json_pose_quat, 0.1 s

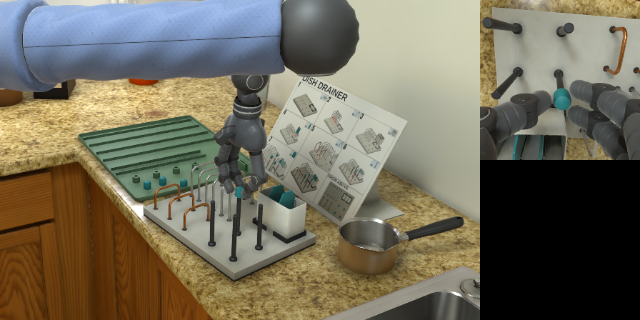R 595 -435 151, 2 5 -100, 23 97 5, 18, tips 0 -21 176, 15 19 178, -15 20 178. Base. Camera -488 -1189 839, 74 52 -43, 59 -81 4
{"arm": {"position": [0.595, -0.435, 0.151], "rotation": [0.008, 0.114, 0.993, 0.026], "gripper": 0.018, "thumb": [0.000, -0.021, 0.176], "index": [0.015, 0.019, 0.178], "middle": [-0.015, 0.020, 0.178]}, "base": [0.000, 0.000, 0.000]}

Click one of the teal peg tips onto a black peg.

{"arm": {"position": [0.594, -0.434, 0.165], "rotation": [0.008, 0.114, 0.993, 0.024], "gripper": 0.016, "thumb": [0.000, -0.019, 0.176], "index": [0.015, 0.018, 0.178], "middle": [-0.015, 0.017, 0.178]}}
